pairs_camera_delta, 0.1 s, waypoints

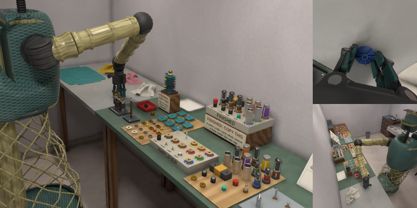R -250 -59 2217, -3 93 38, 57 -29 77, 49. Base. Camera 819, 2 -92 -38

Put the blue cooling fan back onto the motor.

position x=+1 y=-26 z=-12 grip=-10 | base forward=+0 left=+0 turn_left=+0.0
